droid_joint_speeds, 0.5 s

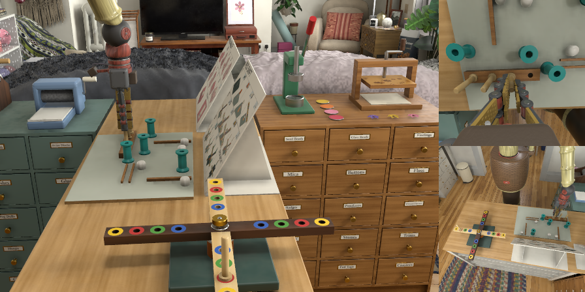R joints -51 46 36 73 0 25 49, 416 475 92, 0 0 -100, 2 -100 0, 9. Torso joints 429. Base. Camera 659 -956 574, 3 93 -37, 100 -4 -1

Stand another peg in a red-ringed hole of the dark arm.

[0.01, -0.20, -0.01, 0.13, 0.00, 0.08, -0.01, 1.00, 0.000, 0.000, 0.000, 0.000]
